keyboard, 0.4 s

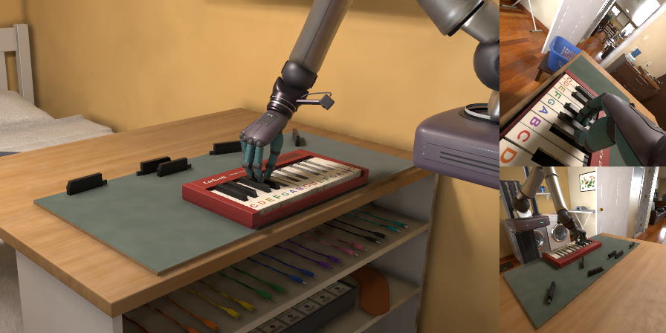R 41 438 1228, -4 100 0, -68 -3 -73, 14, tips 15 32 124, 24 61 125, 6 60 124, -10 42 56, -22 42 51. Base. Camera 496, 1 32 95, 100 -3 0

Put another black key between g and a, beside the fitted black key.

> d1 r16 w1 l1 x6 thumb 0 6 1 index 0 -4 1 middle 0 -10 -1 ring 0 -2 10 little 1 -3 9
